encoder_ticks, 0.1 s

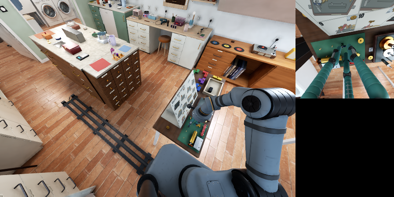R joints 52 -89 41 116 -7 26 89, 430 85 78, 1 0 -100, 84 53 1, 25. Torso joints 865. Base. Camera -2 210 827, 47 32 -82, 57 -82 0
2635,1033,2520,3363,1968,2342,3062,25,865,0,0,2048

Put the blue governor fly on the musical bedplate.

2636,1022,2530,3369,1984,2329,3087,25,865,0,0,2048
